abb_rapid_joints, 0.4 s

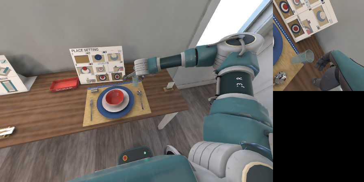R joints 100 42 -117 112 -137 68 -112, 572 -144 190, 11 -33 -94, 98 20 4, 24, tips 15 27 124, 24 67 126, 6 66 125, -10 40 66, -21 39 60. Torso joints 753. Base. Camera 120 -16 665, 57 -12 -82, -21 -98 0
MoveAbsJ [100.4,42.3,-117.4,111.8,-137.4,67.8,-111.8], vmax, fine, tool0;
g_MoveTo 24.5;
Set_thumb [15.0,27.0,124.2];
Set_index [23.7,66.6,125.6];
Set_middle [6.0,66.3,125.3];
Set_ring [-9.6,40.3,66.1];
Set_little [-21.5,38.6,59.6];
Set_torso [753.3];
Set_base [0.0,0.0,0.0];

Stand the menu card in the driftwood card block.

MoveAbsJ [100.5,42.4,-117.4,112.0,-137.5,67.9,-111.7], vmax, fine, tool0;
Set_thumb [14.7,27.7,124.6];
Set_index [23.7,66.6,125.7];
Set_middle [6.0,66.8,125.8];
Set_little [-21.3,38.6,59.6];
Set_base [-3.1,5.4,-1.0];
